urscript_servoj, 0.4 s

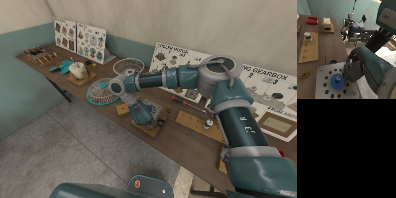R joints 97 -4 -106 91 117 -112 -115, 373 49 116, 23 -32 -92, -80 -59 1, 0, tips 18 36 106, 19 56 107, 6 45 63, -10 43 56, -22 42 51. Torso joints 642. Base. Camera 129 15 559, 63 13 -76, 20 -98 0
servoj([1.6876, -0.0638, -1.8461, 1.5841, 2.0502, -1.9504, -2.0080])
rq_move(255)
set_thumb([0.018, 0.036, 0.106])
set_index([0.019, 0.056, 0.107])
set_middle([0.006, 0.045, 0.063])
set_ring([-0.010, 0.043, 0.056])
set_little([-0.022, 0.042, 0.051])
set_torso([0.642])
set_base([0.000, 0.000, 0.0000])

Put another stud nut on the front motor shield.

servoj([1.6479, -0.0659, -1.8035, 1.5739, 2.0160, -2.0116, -1.9719])
rq_move(254)
set_thumb([0.019, 0.042, 0.103])
set_index([0.020, 0.050, 0.104])
set_ring([-0.010, 0.043, 0.055])
set_torso([0.635])
set_base([0.000, 0.000, -0.0002])
